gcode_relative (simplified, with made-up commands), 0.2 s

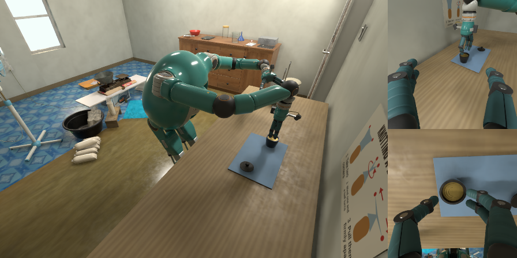R 601 -30 94, 0 0 -100, 0 -100 0, 52, tips 0 -35 145, 12 34 146, -12 34 146. L 510 234 197, 54 -79 -29, -83 -55 -7, 126, tips 0 75 145, 12 -74 147, -12 -74 147. Camera 644 -859 670, -42 67 -61, 85 53 0

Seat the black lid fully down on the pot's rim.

T1 G91 G1 X-2.8 Y-10.1 Z0.2 A-0.3 B-1.4 C0.0 S43.8
T1 M100 (thumb) 0.0 8.1 0.0
T1 M100 (index) 0.0 -8.4 0.0
T1 M100 (middle) 0.0 -8.4 -0.1
